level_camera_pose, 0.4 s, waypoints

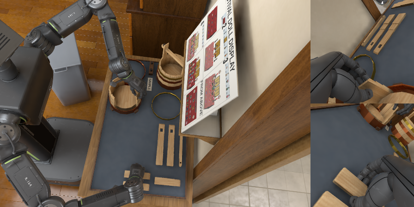R -23 1160 230, 0 100 -1, 8 1 100, 28, tips 13 18 104, 20 58 106, 5 59 105, -8 34 55, -18 33 50. L -17 1059 593, 2 100 -2, -92 2 40, 14, tips 12 -25 104, 20 -50 105, 5 -52 105, -8 -35 47, -18 -35 43. Base. Camera 1183, 6 89 46, 100 -6 0
R494790307500600499508501600028t500500500i500500500m500500500r500500500l500500500 L496765398502600498408502540014t500500500i500500500m500500500r500500500l500500500 B500500500

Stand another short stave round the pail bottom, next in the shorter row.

R493784310505600503503497600012t501512497i499492498m500494498r500500496l500500497 L493753394501600492422506562021t500502500i500494500m500496500r500501504l501501506
